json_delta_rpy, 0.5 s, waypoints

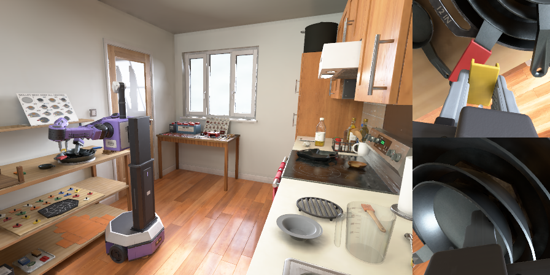R 503 107 67, -18 50 -85, 30 -79 -53, 0. L 389 308 147, 1 1 -100, -75 -66 -1, 31. Base. Camera -1266 1535 574, 34 -92 -19, -94 -34 0

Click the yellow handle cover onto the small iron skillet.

{"right": {"position": {"x": 0.4, "y": -0.6, "z": -8.4}, "rotation": {"roll": -0.2, "pitch": 0.2, "yaw": -0.1}}, "left": {"position": {"x": -33.0, "y": -84.5, "z": -20.0}, "rotation": {"roll": -0.7, "pitch": 0.3, "yaw": 11.0}, "grip": 0.00}, "base": {"forward": 0.0, "left": 0.0, "turn_left": 0.1}}
